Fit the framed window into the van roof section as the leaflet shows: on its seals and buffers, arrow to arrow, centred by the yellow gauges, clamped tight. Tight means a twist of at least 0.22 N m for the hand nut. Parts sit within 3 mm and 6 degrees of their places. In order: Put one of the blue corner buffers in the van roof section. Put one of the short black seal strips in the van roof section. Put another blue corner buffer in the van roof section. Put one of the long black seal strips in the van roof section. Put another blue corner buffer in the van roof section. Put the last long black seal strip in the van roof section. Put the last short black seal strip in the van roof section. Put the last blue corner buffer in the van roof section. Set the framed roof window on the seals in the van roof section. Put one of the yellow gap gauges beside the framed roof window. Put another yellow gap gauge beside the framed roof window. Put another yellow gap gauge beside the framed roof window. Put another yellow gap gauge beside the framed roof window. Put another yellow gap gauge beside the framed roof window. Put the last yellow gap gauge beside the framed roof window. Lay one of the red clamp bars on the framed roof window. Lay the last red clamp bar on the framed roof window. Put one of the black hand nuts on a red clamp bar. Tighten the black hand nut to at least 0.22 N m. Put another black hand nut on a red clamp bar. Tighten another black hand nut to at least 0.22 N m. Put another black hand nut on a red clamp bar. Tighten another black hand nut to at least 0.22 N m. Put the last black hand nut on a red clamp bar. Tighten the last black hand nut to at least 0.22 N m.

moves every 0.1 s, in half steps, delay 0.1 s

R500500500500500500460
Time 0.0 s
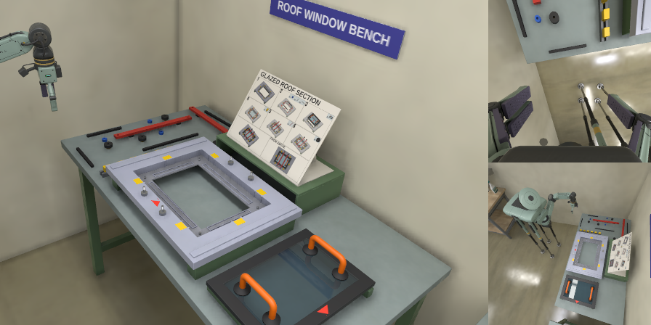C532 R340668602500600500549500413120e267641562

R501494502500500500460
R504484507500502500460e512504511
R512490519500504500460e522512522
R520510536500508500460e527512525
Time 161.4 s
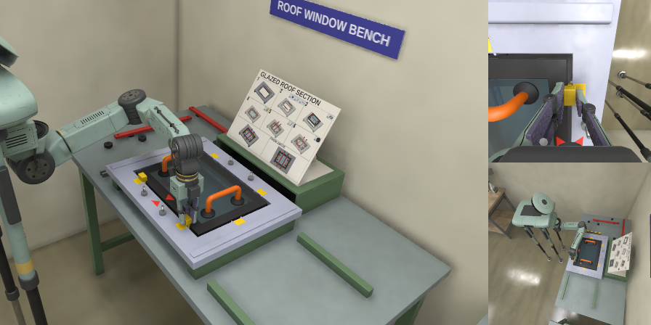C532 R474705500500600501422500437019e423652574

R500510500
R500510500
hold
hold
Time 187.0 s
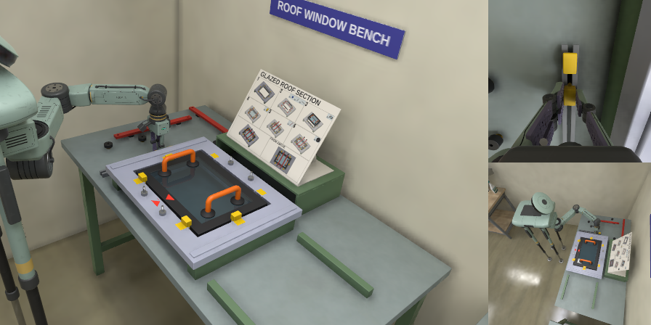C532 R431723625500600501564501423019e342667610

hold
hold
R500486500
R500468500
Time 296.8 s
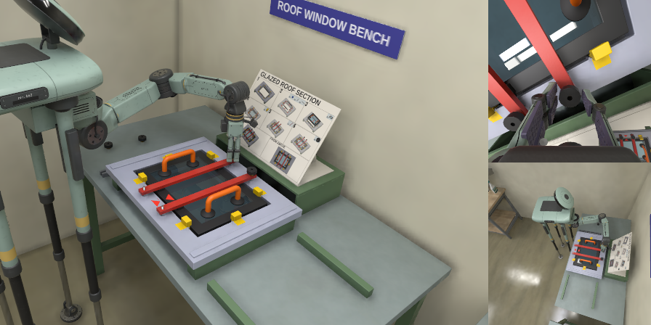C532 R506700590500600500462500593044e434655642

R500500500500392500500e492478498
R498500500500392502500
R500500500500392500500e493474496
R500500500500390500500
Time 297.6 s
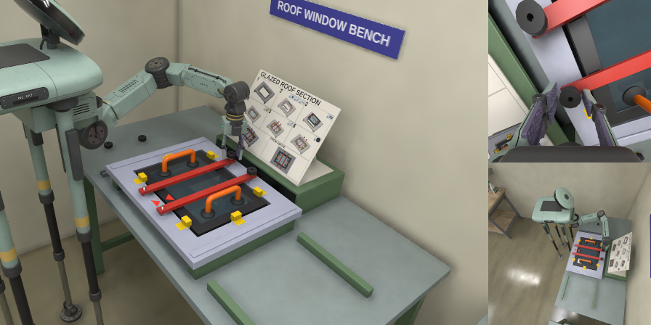C532 R505700590500600500411500455044e431646641

R500502500500392500500e501508502
R500498500500392500500
R500500500500390500500
R500500500500392500500e500504502
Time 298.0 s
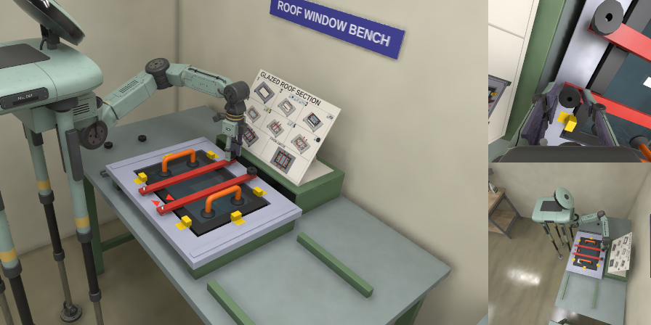C532 R505700590500600500473500404044e431646640

R500500500500392500500
R500500500500390500500e501506502
R500500500500392500500
R500500500500390500500
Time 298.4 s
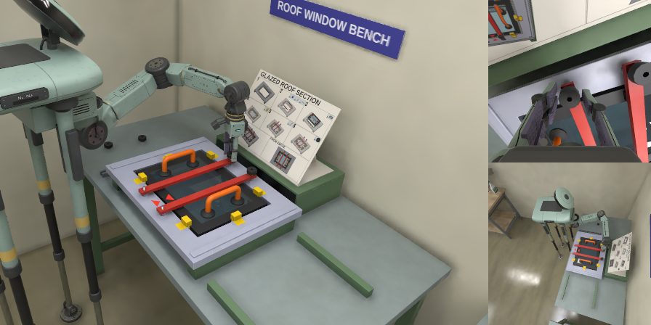C532 R505700590500600500552500414044e431647641

R500500500500392500500e500506502
R500500500500392498500
R500500500500392500500
R500498500500390500500e500502502
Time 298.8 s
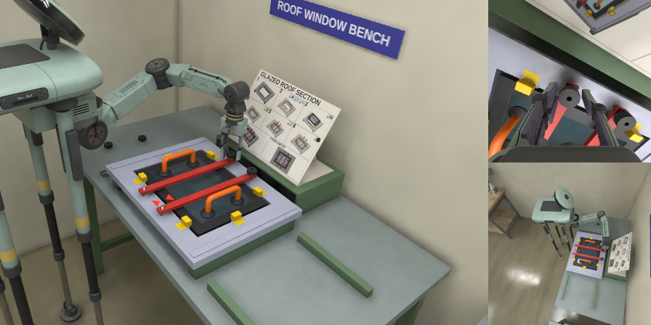C532 R505700590500600500599500490044e431646640

R500500500500390500500
R500502500500404500484
R500500500500484500500
R500500500500566500500
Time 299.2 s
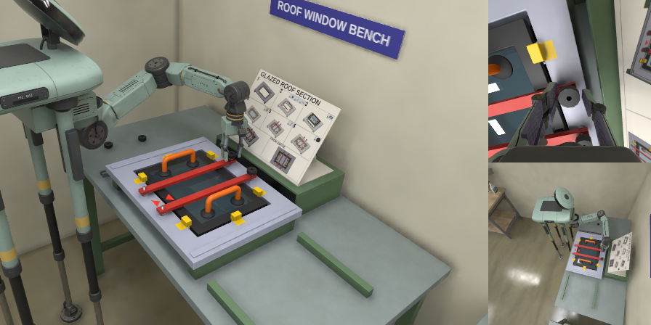C532 R505700590500600500588500547041e431646641

R500502500500602500500e507526506
R502500500500608500500
R502502500500612500500e507526506
R502502500500612500500
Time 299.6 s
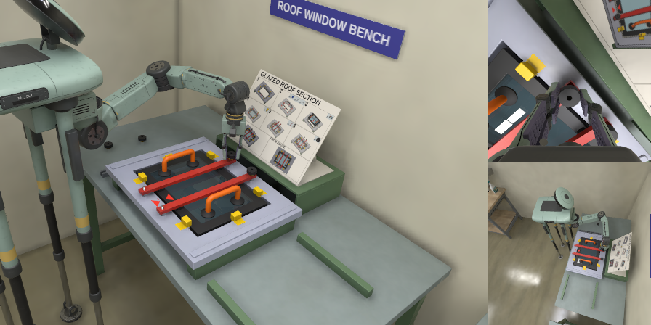C532 R505700590500600500597500474034e433652642

R502502500500610500490e505522503
R502502500500608500500
R502502500500610500500
R502502500500608500500e506518501
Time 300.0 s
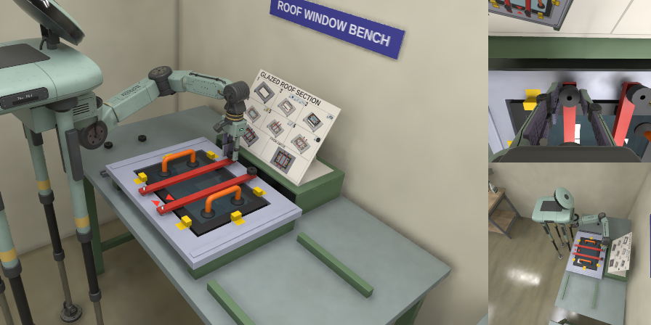C532 R505700590500600500546500411034e435657642

R502502500500610500500e496490501
R504502501500612500500e496488499
R504502501500610500500
R504502501500610500500e502508500
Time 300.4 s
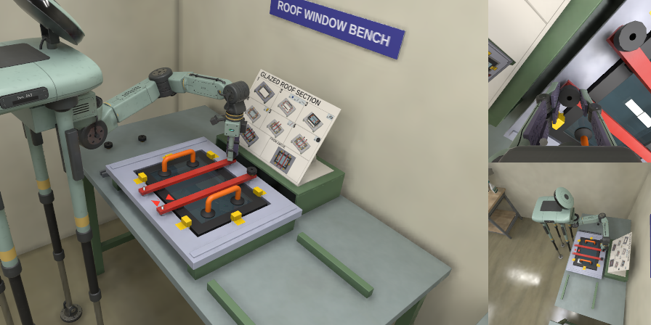C532 R505700590500600500466500406034e435658642

R504502501498610500500e496490501
R502502499498610500500e498494500
R502502499500610500500
R502502499500612500500e500500500
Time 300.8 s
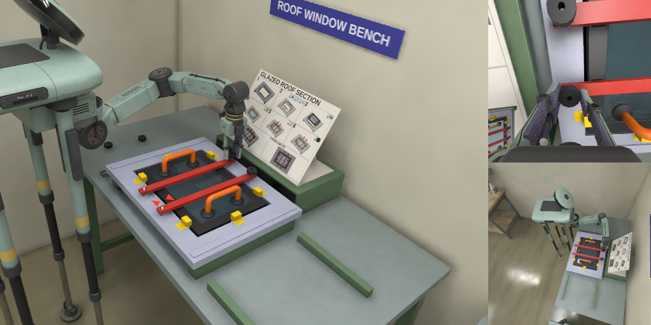C532 R505700590500600500404500473034e435658642

R502502499500608500500e496490501
R502502499500610500500e500500500
R502502499500608500500
R502502499500610500500e500494498
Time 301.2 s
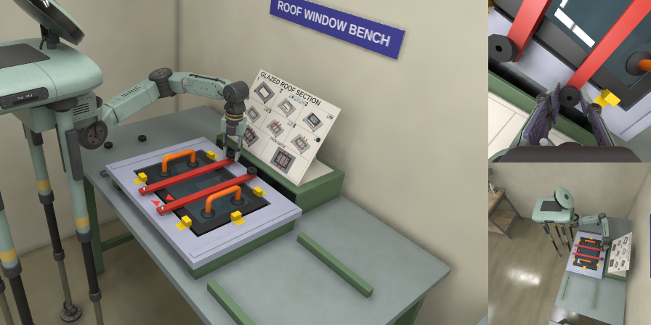C532 R505700590500600500414500551034e435658643

R502502499500612500500e499486498
R502502499500610500500
R500502498500610500500e504510499
R500502498500608500500e499488498
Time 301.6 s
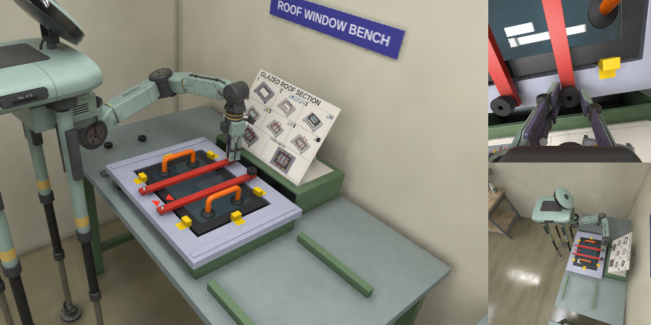C532 R505700590500600500471500596034e434658643

R500502498500610500500e498492500
R500502500500602500500
R500502500500564500500
hold
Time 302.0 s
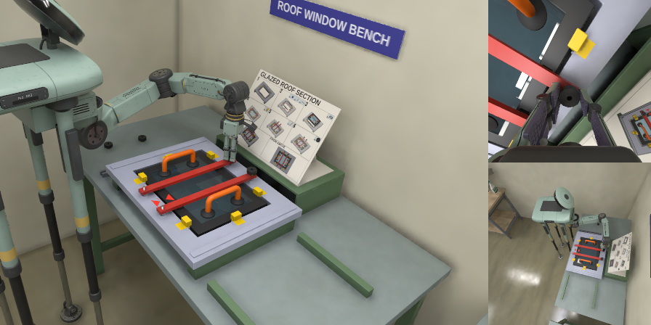C532 R505700590500600500545500589034e435659643

hold
hold
R500502500500454500510e496486499
R500502500500408500500
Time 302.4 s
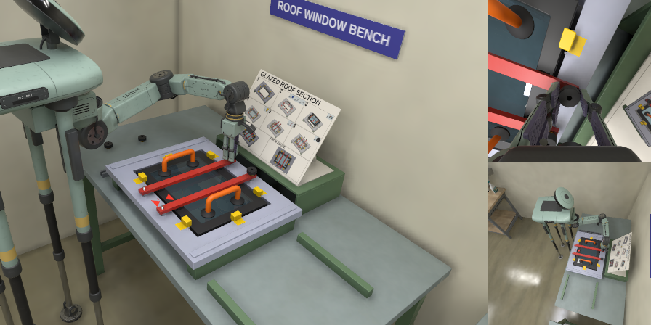C532 R505700590500600500536500593036e434658643

R500500500500392500500e495476497
R500500500500388500500
R502498500500390500500e493474496
R500500500500390500500
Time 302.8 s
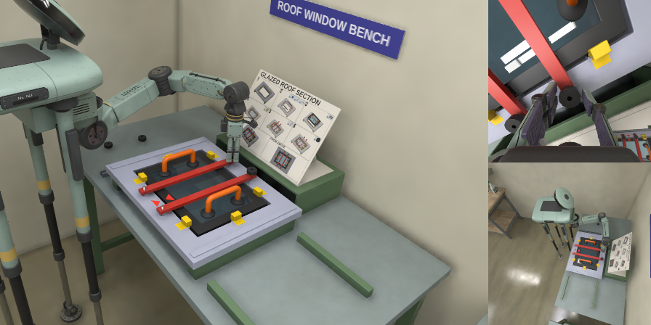C532 R505700590500600500457500590044e433653642

R500498500500390500500e491472496
R498500500500390500500
R500500500500392500500e491470494
R500500500500390500500e497486497
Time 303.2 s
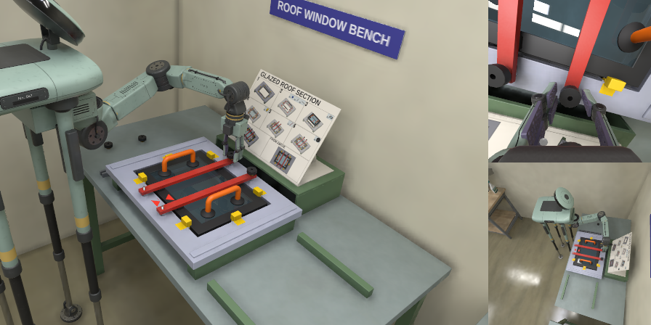C532 R505700590500600500408500539044e431647641

R502498500500388500500
R500500500498390500500
R500500500500390500500e501508502
R500500500500390500500
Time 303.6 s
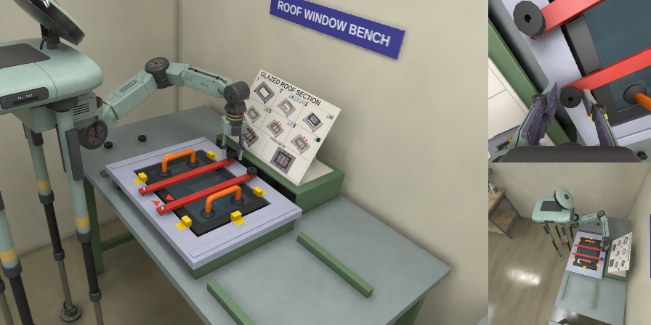C532 R505700590500600500415500448044e431647641

R500502500500392500500
R500500500500390500500e500502500
R500498500500388500500
R500500500500390500500e500502502
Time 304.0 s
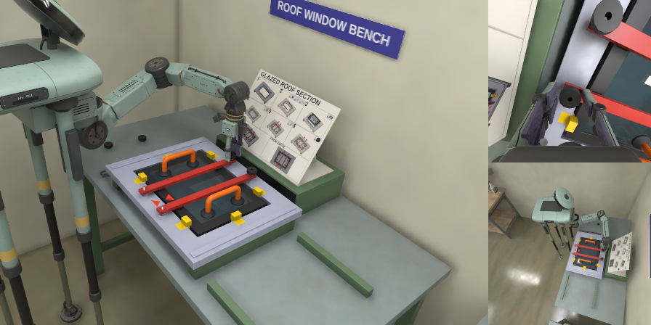C532 R505700590500600500480500402044e431647641

R500500500500390500500
R500500500500392500500e500500500
R500500500500390500500e501510502
R500500500500392500500
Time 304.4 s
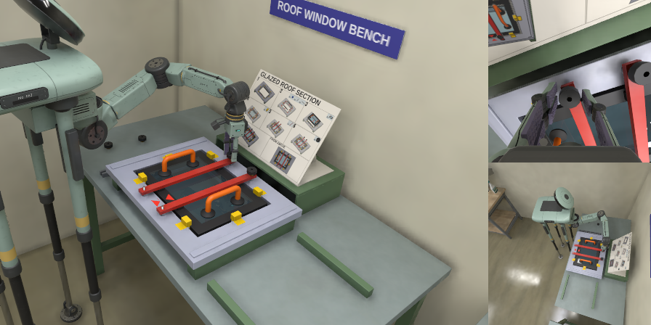C532 R505700590500600500559500419044e431647641

R500500500500390500500e500502502
R500500500500390500500
R500502500500392500500
R500500500500390498500e498500501
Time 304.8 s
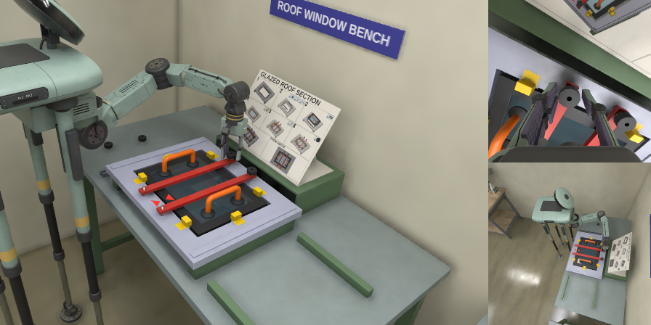C532 R505700590499600500599501490044e431646640

R500498500500390498500
R500500500500406500484
R500500500500482500500
R500500500500564500500
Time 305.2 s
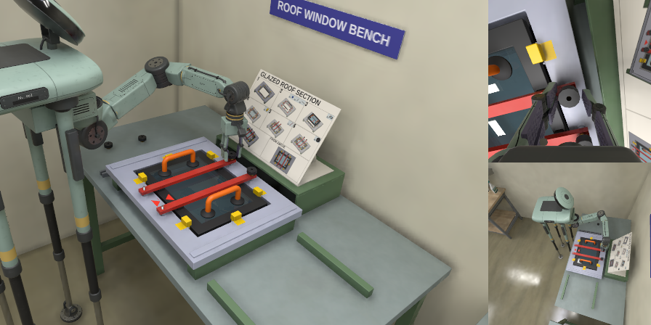C532 R505700590500600500591500542037e431646641

R500502500500602500500
R500502500500612500500e509530506
R502502500500610500500
R501502502500610500500e507524504
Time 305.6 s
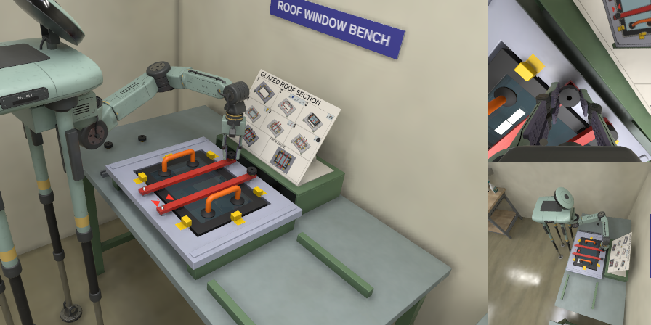C532 R505700590500600500594500465034e433652642

R501502502500610500490
R501502502500610500500
R502502500500612500500e508522500
R502502500500612500500e504510499
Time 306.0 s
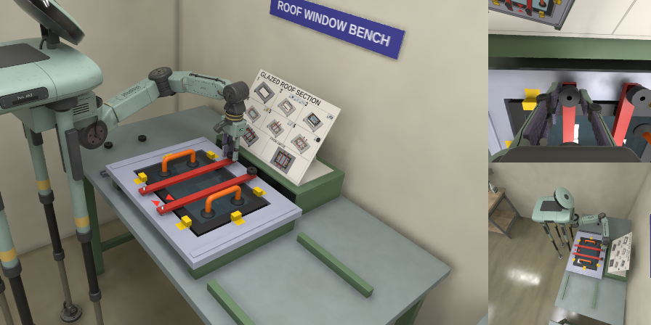C532 R505700590500600500546500411034e434658643

R504502501500610500500e496488499
R504502501500610500500
R504502501500610500500e502508500
R504502501500608500500e498496500
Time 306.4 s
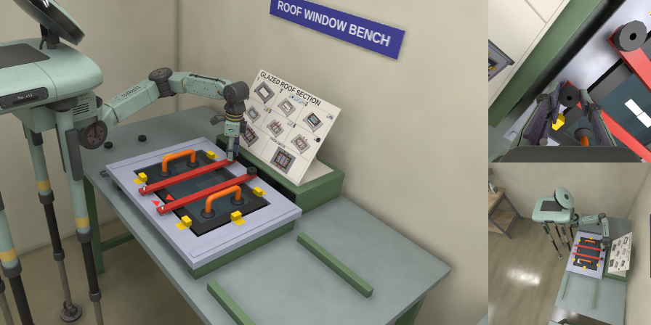C532 R505700590500600500457500410033e434658643

R504502501500610498500e496488499
R504502501500610498500
R504502499500608500500e504514501
R504502499500610500500e498492500
